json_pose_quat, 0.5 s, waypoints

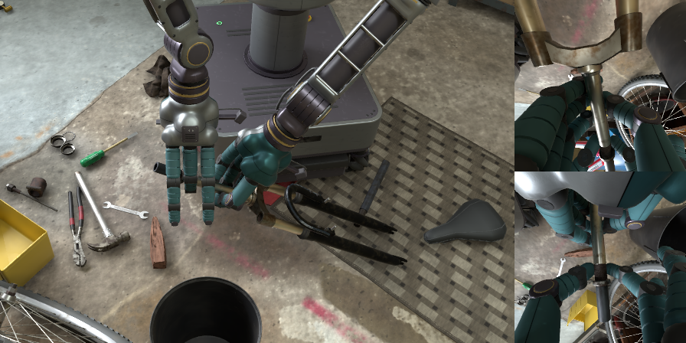R 531 -338 377, 15 -3 -99, 98 -9 15, 16, tips 0 -24 231, 37 124 232, 0 20 234, -37 124 232. L 544 -260 303, -3 -51 -86, 97 -22 10, 0, tips 0 9 230, 37 -7 235, 0 -13 235, -37 1 232. Camera 1372 -421 1402, -62 18 -76, 20 98 7
{"right": {"position": [0.531, -0.338, 0.377], "rotation": [0.062, 0.739, 0.670, 0.043], "gripper": 0.016, "thumb": [0.000, -0.024, 0.231], "index": [0.037, 0.124, 0.232], "middle": [0.000, 0.020, 0.234], "ring": [-0.037, 0.124, 0.232]}, "left": {"position": [0.544, -0.260, 0.303], "rotation": [0.198, 0.762, 0.592, -0.173], "gripper": 0.000, "thumb": [0.000, 0.009, 0.230], "index": [0.037, -0.007, 0.235], "middle": [0.000, -0.013, 0.235], "ring": [-0.037, 0.001, 0.232]}}

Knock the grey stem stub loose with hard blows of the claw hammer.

{"right": {"position": [0.527, -0.340, 0.379], "rotation": [0.062, 0.755, 0.651, 0.041], "gripper": 0.001, "thumb": [0.000, -0.008, 0.224], "middle": [0.000, -0.008, 0.222]}, "left": {"position": [0.548, -0.261, 0.306], "rotation": [0.194, 0.777, 0.573, -0.174], "thumb": [0.000, -0.006, 0.223], "index": [0.037, 0.006, 0.229], "middle": [0.000, 0.000, 0.230], "ring": [-0.037, 0.003, 0.231]}}
